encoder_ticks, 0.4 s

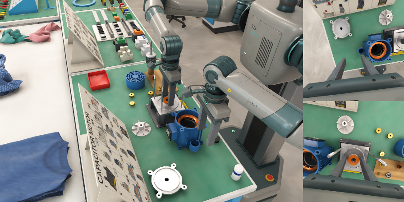R joints 98 17 -98 105 96 -83 87, 541 1 907, 0 0 -100, 0 -100 0, 56. L joints 91 55 -77 118 97 -102 -119, 520 292 977, 0 -1 -100, -5 -100 1, 62. Torso joints 634. Base. Camera 878 769 1621, -24 -71 -66, -95 32 0
3166,2240,938,3240,3142,1104,3035,56,3088,2674,1172,3390,3157,889,697,62,634,0,0,2048

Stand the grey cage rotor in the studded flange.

3215,2289,976,3265,3198,1060,3014,56,3089,2673,1172,3391,3157,889,698,62,634,0,0,2048
